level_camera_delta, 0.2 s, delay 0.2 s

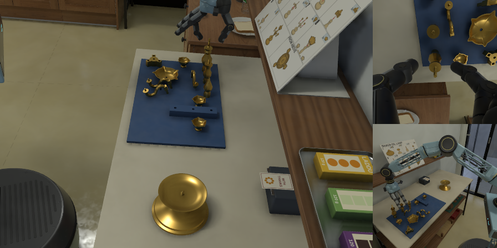R 151 712 1362, -1 100 -1, -99 -1 11, 58, tips 0 -42 176, 30 125 157, 0 39 178, -30 125 157. Camera 906, 5 65 76, 100 -8 0

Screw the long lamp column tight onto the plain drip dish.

R506496540501489499499t500500500i500500500m500500500r500500500
